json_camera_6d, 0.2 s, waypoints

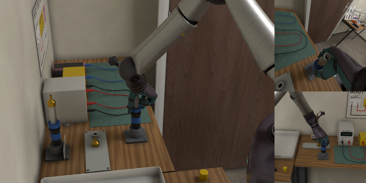R -3 55 1252, -25 78 57, 68 -28 67, 46, tips 15 17 125, 24 77 125, 7 78 126, -10 40 66, -21 39 60. Camera 779, 1 -88 -48
{"arm": {"position": [-0.003, 0.055, 1.252], "rotation": [-0.688, -0.558, 0.465, 0.683, -0.279, 0.675], "gripper": 0.046, "thumb": [0.015, 0.017, 0.125], "index": [0.024, 0.077, 0.125], "middle": [0.007, 0.078, 0.126], "ring": [-0.010, 0.040, 0.066], "little": [-0.021, 0.039, 0.060]}}

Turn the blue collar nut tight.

{"arm": {"position": [-0.004, 0.054, 1.253], "rotation": [-0.944, -0.328, 0.039, 0.177, -0.405, 0.897], "gripper": 0.046, "thumb": [0.015, 0.017, 0.125], "index": [0.024, 0.078, 0.125], "middle": [0.007, 0.078, 0.126], "ring": [-0.010, 0.040, 0.066], "little": [-0.021, 0.039, 0.060]}}
